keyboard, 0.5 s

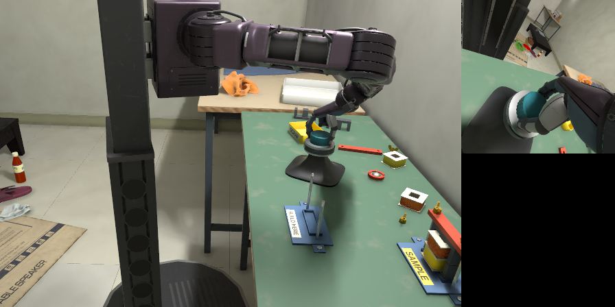R 271 433 995, 0 100 1, -77 0 64, 47, tips 24 7 104, 19 68 105, 4 65 103, -8 34 48, -18 34 43. Base. Camera 1338, 2 44 90, 100 -4 0

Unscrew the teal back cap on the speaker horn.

> x15
